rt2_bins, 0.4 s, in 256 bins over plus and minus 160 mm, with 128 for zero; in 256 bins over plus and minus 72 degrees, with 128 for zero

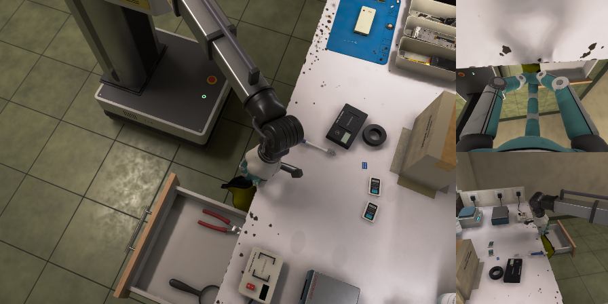R 582 -514 282, -17 -14 -98, -47 -86 21, 0, tips 0 -10 146, 5 -2 142, -6 6 147. Camera 637 -836 1242, -14 35 -93, 93 36 0

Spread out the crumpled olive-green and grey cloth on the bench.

0 163 126 128 128 128 128 201 128 128 128 128 128 128 128 128 128
